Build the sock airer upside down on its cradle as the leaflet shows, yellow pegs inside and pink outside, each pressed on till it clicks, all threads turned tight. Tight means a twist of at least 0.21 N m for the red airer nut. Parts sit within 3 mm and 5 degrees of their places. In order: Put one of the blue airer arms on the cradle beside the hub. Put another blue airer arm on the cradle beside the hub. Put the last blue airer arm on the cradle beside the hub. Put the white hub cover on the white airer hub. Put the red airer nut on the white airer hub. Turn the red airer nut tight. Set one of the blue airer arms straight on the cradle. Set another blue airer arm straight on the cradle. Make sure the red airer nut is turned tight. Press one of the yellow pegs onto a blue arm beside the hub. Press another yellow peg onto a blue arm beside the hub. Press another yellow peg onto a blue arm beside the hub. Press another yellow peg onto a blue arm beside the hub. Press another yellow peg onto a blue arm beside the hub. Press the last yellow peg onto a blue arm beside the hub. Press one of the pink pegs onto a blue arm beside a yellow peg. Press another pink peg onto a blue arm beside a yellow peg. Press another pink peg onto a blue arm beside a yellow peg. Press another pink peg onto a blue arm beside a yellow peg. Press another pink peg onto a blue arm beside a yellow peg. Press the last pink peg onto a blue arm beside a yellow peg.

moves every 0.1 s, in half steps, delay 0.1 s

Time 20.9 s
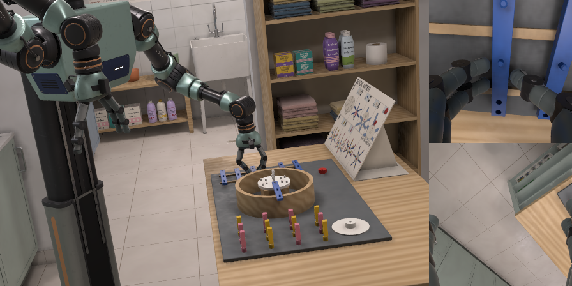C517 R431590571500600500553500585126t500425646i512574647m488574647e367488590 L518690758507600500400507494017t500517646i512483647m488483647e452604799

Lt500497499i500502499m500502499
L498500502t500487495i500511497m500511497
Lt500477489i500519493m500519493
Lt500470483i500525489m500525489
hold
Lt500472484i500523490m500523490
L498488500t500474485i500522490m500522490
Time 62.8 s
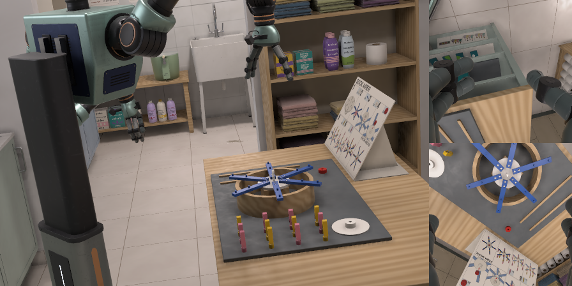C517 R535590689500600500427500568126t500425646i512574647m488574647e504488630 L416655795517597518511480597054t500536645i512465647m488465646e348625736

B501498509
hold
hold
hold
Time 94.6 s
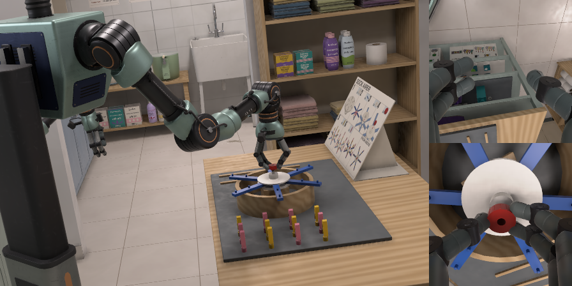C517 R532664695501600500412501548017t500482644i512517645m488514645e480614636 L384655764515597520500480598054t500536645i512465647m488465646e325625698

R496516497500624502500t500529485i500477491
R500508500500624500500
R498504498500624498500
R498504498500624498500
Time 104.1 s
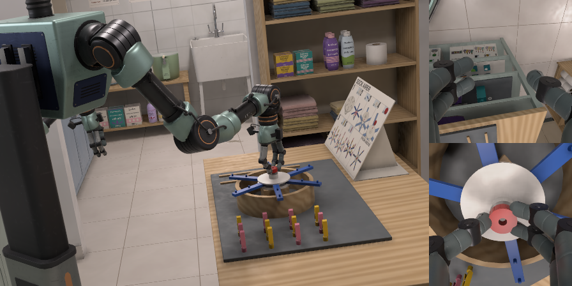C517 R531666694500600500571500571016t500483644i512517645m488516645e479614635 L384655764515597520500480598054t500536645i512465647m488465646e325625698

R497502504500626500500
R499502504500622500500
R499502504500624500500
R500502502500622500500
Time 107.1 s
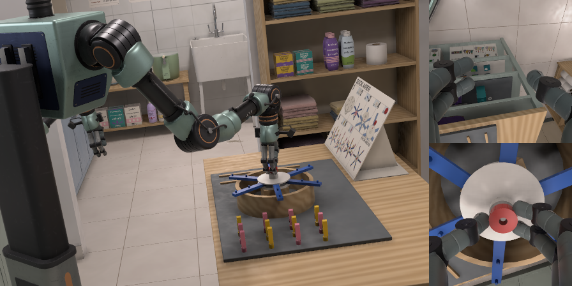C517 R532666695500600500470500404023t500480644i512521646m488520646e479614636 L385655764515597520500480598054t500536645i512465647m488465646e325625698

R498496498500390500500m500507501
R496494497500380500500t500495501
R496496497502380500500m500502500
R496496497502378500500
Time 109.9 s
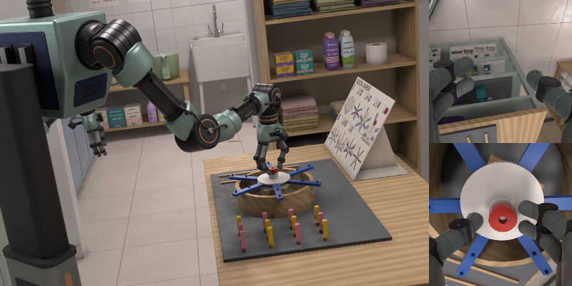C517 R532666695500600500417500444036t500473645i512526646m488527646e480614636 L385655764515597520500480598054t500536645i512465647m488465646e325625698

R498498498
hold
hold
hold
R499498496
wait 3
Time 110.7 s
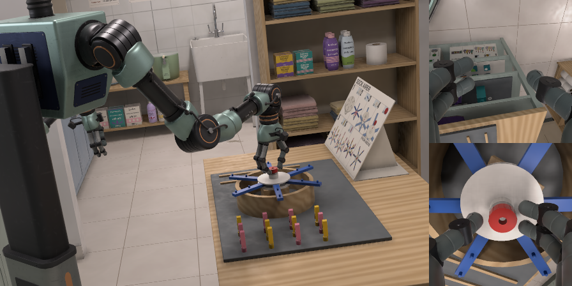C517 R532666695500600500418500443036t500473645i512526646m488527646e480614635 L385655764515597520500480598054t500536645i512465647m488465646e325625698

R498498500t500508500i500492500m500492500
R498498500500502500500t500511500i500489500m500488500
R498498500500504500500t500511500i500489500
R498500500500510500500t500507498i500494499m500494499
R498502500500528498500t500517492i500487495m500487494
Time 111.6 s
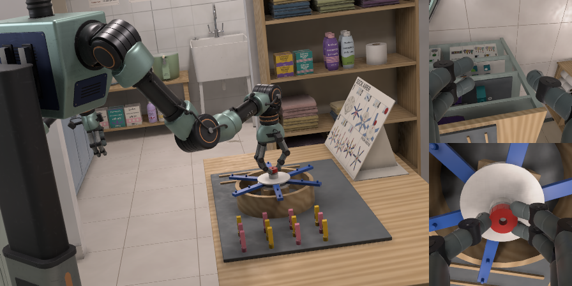C517 R532666695500600500403500477017t500483644i512517646m488518646e480614635 L385655764515597520500480598054t500536645i512465647m488465646e325625698

R496504497500624500500t500529484
R496502497500624500500
R496504497500626500500
R496504499500624500500
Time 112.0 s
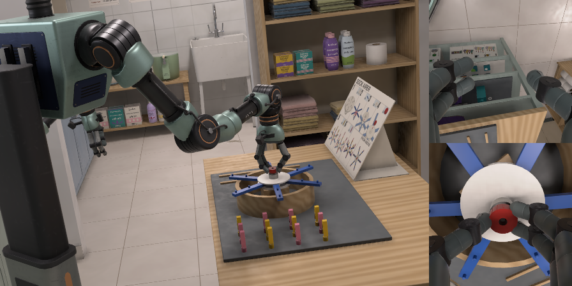C517 R532666694500600500418500558017t500483644i512517646m488517646e480614635 L384655764515597520500480598054t500536645i512465647m488465646e325625698

R496502499500620500500
R496502499500622500500
R496504501500624500500
R496504501500624500500
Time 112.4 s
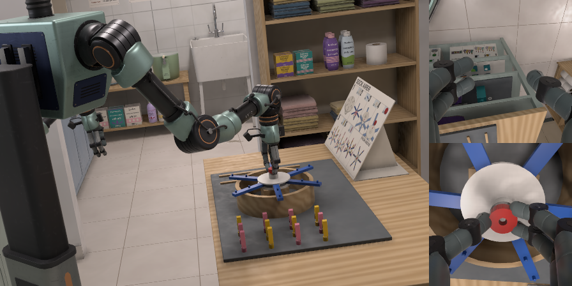C517 R532666694500600500491500600017t500483644i512517646m488517646e479614635 L384655764515597520500480598054t500536645i512465647m488465646e325625698

R496502501500624500500
R498504502500622500500
R498504502500622500500
R497502504500624500500
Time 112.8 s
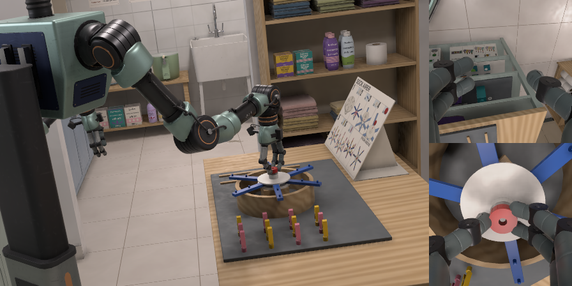C517 R531666694500600500562500579016t500483644i512517646m488517646e479614635 L384655764515597520500480598054t500536645i512465647m488465646e325625698

R499504504500624500500
R499504504500624500500
R500502502500622500500
R500504502500622500500
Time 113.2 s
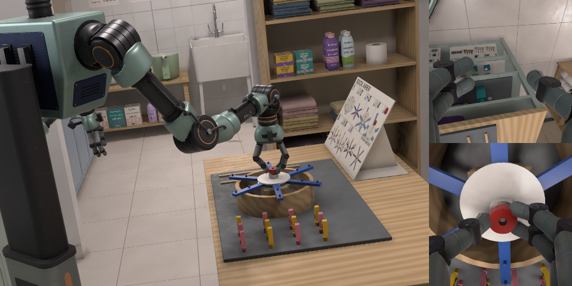C517 R531666695500600500600500492016t500483644i512517645m488517646e479614635 L384655764515597520500480598054t500536645i512465647m488465646e325625698

R502504502500622500500
R502502502500622500500
R502504500502622500500
R502504500502622500500
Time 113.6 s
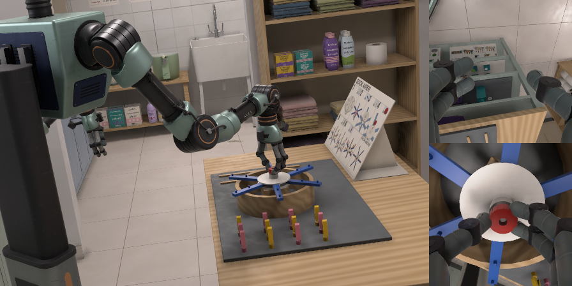C517 R531666695500600500559500419016t500483644i512517646m488517646e479614636 L384655764515597520500480598054t500536645i512465647m488465646e325625698

R502504500500622500500
R502504498500608500500
R500504498500590500500
R500504498500554500500
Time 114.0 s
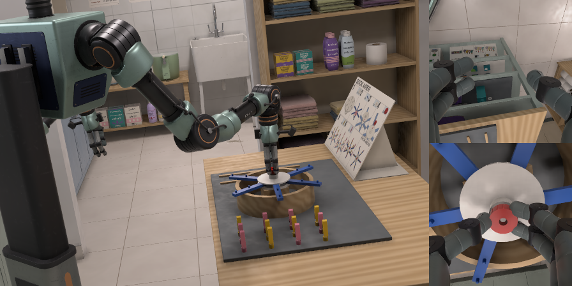C517 R532666695500600500480500402016t500483644i512517646m488517646e479614636 L384655764515597520500480598054t500536645i512465647m488465646e325625698

hold
hold
hold
R500498498500500500500
hold
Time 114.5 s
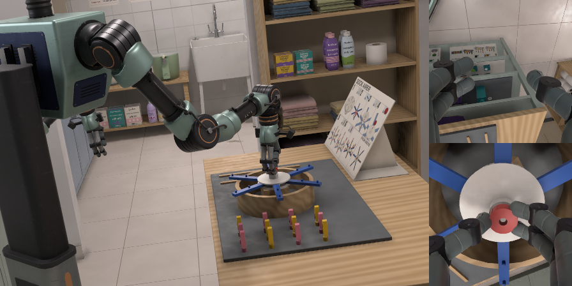C517 R532666695500600500457500410016t500483644i512517646m488517646e479614636 L384655764515597520500480598054t500536645i512465647m488465646e325625698

hold
hold
R498498498500500500500
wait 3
R498500498502498500500t500521490i500483493m500482493
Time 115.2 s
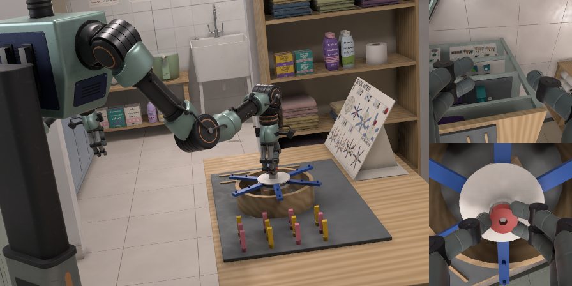C517 R532666695500600499457499410017t500483644i512517646m488517646e479614636 L385655764515597520500480598054t500536645i512465647m488465646e325625698

R498502498502496498500t500506498i500495499m500495499
R498502498502494498500t500499500i500501500m500501500
R500500500500490500500t500498500i500502500m500502500
R500500500500472500500t500497500i500503500m500503500
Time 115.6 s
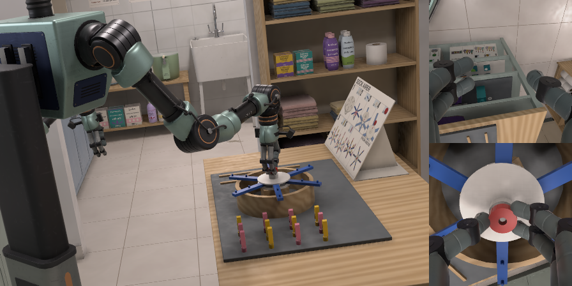C517 R532666695500600500459500409020t500481645i512518646m488519646e479614635 L384655764515597520500480598054t500536645i512465647m488465646e325625698

R498498500500446500500t500496500i500505500m500504500
R498498498500414500500t500493500i500507500m500506500
R496496497500392500500
R496494497500382500500t500496500
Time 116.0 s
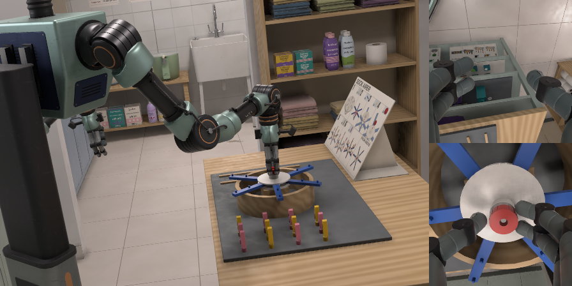C517 R532666695500600500504500400031t500476645i512524646m488524646e479614636 L385655765515597520500480598054t500536645i512465647m488465646e325625698

R496494497500380500500t500498501
R496496497500378500500
R496498497500378500500
R499498496500376500500
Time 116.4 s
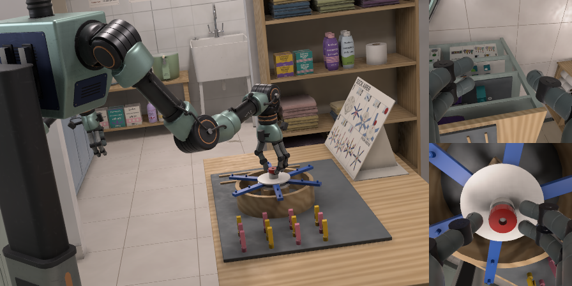C517 R531666695500600500578500438037t500473645i512527646m488526646e479614635 L385655764515597520500480598054t500536645i512465647m488465646e325625698

R499498496500378500500
R499498496500378500500
R499498496500378500500
R499498496500376500500
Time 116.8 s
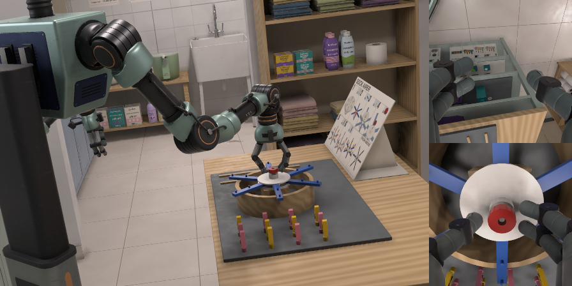C517 R531666695500600500598500518037t500473645i512527646m488526646e479614635 L385655764515597520500480598054t500536645i512465647m488465646e325625698

R500498498500376500500
R500498498500378500500
R500498498500378500500
R500498498500378500500
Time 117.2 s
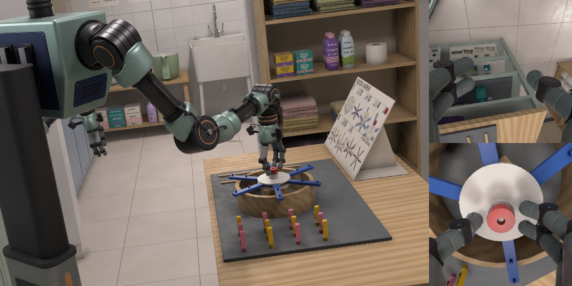C517 R532666694500600500550500587037t500473645i512527646m488526646e479614634 L385655764515597520500480598054t500536645i512465647m488465646e325625698

R500498498500376500500
R500496498500376500500
R500498498500378500500
R500498500500378500500
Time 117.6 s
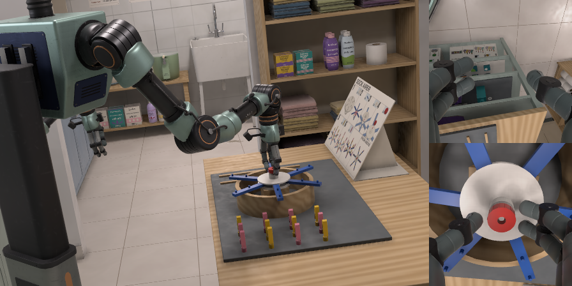C517 R532666694500600500465500594037t500473645i512527646m488526646e479614634 L385655764515597520500480598054t500536645i512465647m488465646e325625698

R500498500500378500500
R500498502500376500500
R498498500500378500500
R498498500500378498500
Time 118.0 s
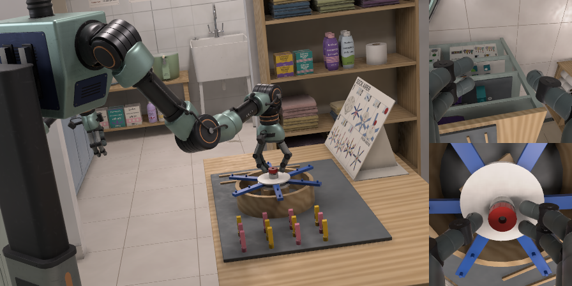C517 R532666695500600500406500535037t500473645i512527646m488526646e480614635 L385655764515597520500480598054t500536645i512465647m488465646e325625698

R498498500500380498500
R498498500500392500500
R498498500500410500500
R498498500500446500500
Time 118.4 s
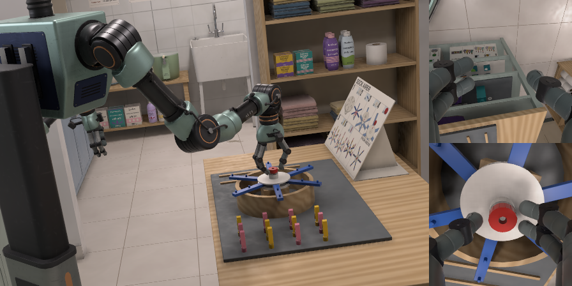C517 R532666695500600500410500457037t500473645i512527646m488526646e480614635 L385655764515597520500480598054t500536645i512465647m488465646e325625698

hold
hold
hold
R498498498500502500500t500508500i500493500m500492500
R498498498500504500500t500512500i500489500m500489500
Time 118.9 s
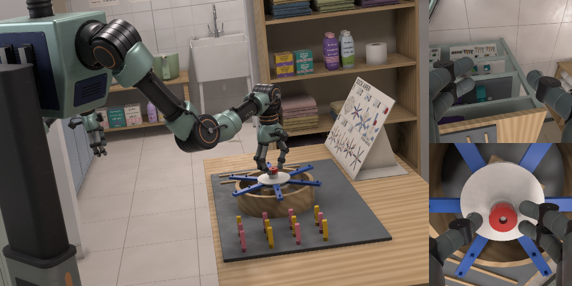C517 R532666695500600500418500443036t500473645i512527646m488526646e480614635 L385655764515597520500480598054t500536645i512465647m488465646e325625698

R498498498500504500500i500489500m500489500
R498500498500508500500t500505500i500496500m500495500
R498502498500528500500t500506498i500497499m500496499
R500504498500554500500t500518492i500488495m500487495
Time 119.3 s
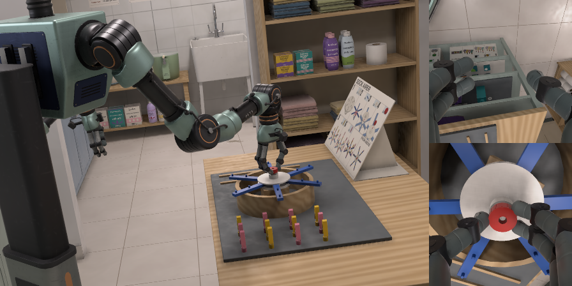C517 R532666695500600500415500447021t500481646i512519647m488519647e480614635 L385655764515597520500480598054t500536645i512465647m488465646e325625698

R500506498500586500500t500528485i500480492m500479491
R499506496500608500500i500480492m500479491
R499504496500624500500t500528486i500479492m500478491
R497504496500626500500t500528485i500477491m500478491
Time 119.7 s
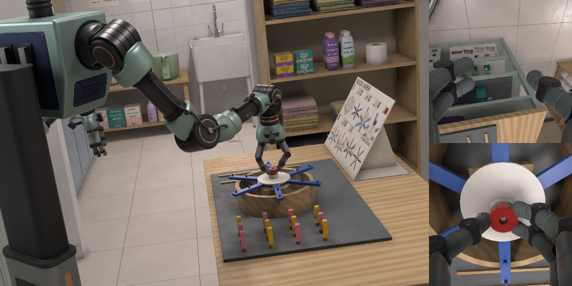C517 R533666695500600500400500507018t500483645i512519646m488518646e480614635 L384655764515597520500480598054t500536645i512465647m488465646e325625698

R497504496500626500500t500529484i500477490m500477490
R494504497500622500500
R494504497500622500500
R494504499500622500500
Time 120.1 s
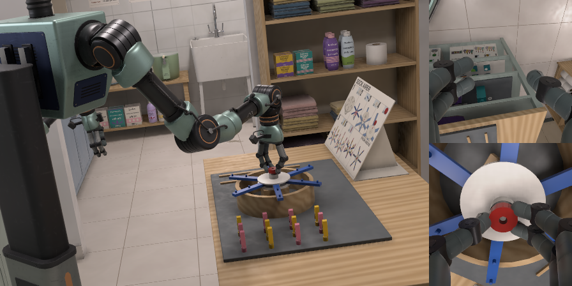C517 R532666694500600500441500581017t500483645i512519646m488517646e480614635 L385655764515597520500480598054t500536645i512465647m488465646e325625698

R494504499500624500500
R494504501500624500500
R494504501500624500500
R496504503502626500500
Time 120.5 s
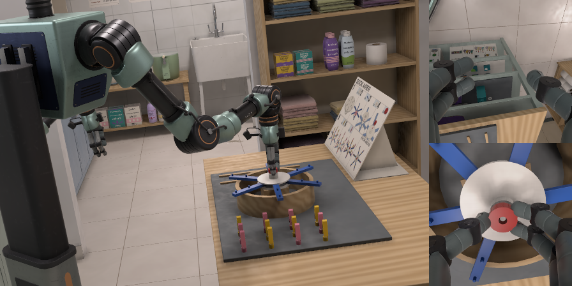C517 R532667694500600500512500599017t500483645i512518646m488517646e479614635 L384655764515597520500480598054t500536645i512465647m488465646e325625698

R496504503502626500500
R496502503500624500500
R497504506500626500500t500530484i500477491
R499504506500622500500
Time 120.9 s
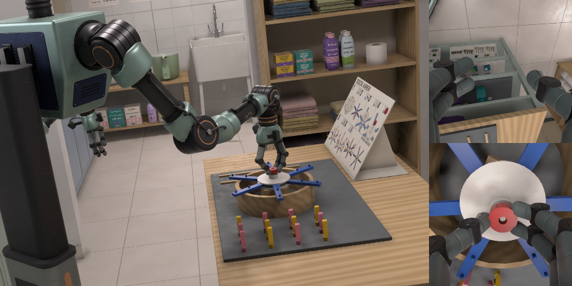C517 R531667694500600500589500545017t500483645i512518646m488517646e479614635 L384655764515597520500480598054t500536645i512465647m488465646e325625698

R499502506502624500500i500477490
R501504506502624500500
R501504504500624500500
R501504504500624500500
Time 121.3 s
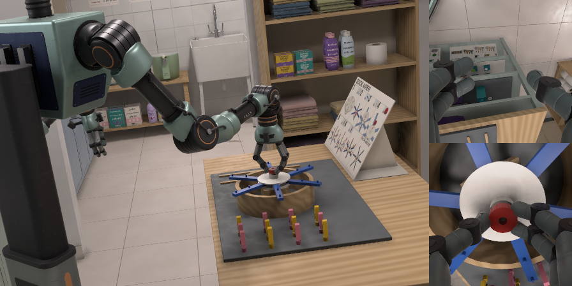C517 R531667695500600500592500461017t500483645i512518646m488517646e479614635 L384655764515597520500480598054t500536645i512465647m488465646e325625698

R501504504500624500500
R504504503500624498500
R504504503500626498500
R504504501502622500500
